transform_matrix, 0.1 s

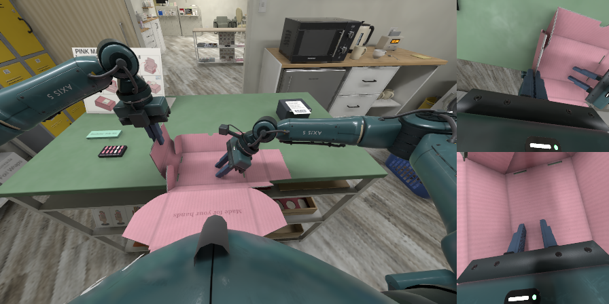R 431 1 878, -1 63 -78, 100 2 1, 30. L 460 172 997, 0 -5 -100, 0 -100 5, 2. Base. Head -4 45. Camera 108 -6 1288, 70 -5 -71, -7 -100 0
right matrix: -0.021 1.000 -0.008 0.431 0.778 0.022 0.628 0.001 0.628 0.007 -0.778 0.878; gripper: 0.030
left matrix: 1.000 -0.003 -0.002 0.460 -0.003 -0.999 -0.051 0.172 -0.001 0.051 -0.999 0.997; gripper: 0.002
base: 0.000 0.000 0.000
head: -0.074 0.792

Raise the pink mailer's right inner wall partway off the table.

right matrix: -0.019 1.000 -0.010 0.431 0.790 0.021 0.613 0.000 0.613 0.004 -0.790 0.865
left matrix: 1.000 -0.003 -0.002 0.461 -0.003 -0.998 -0.059 0.172 -0.002 0.059 -0.998 0.997; gripper: 0.042
